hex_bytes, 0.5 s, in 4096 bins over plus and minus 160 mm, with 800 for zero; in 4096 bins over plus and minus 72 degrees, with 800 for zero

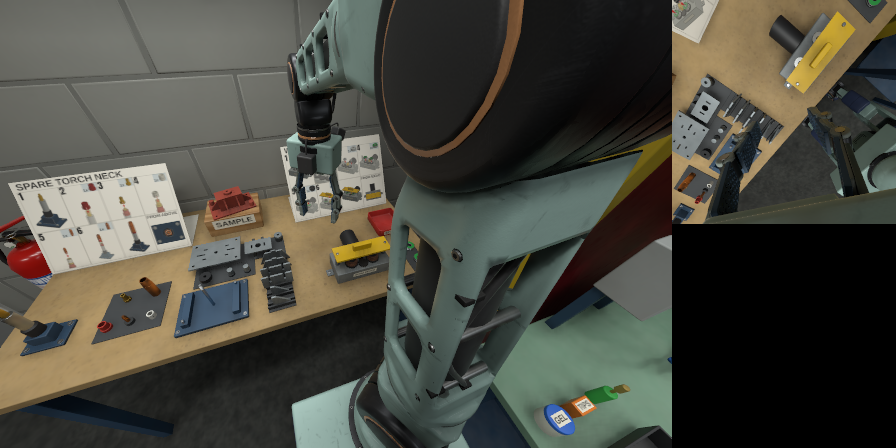R -43 350 433, -1 100 0, 94 1 -34, 71. Base. Camera 1478, 0 67 74, 100 0 0

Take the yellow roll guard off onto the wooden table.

ACBBAEB4C809805BCBA30800800800
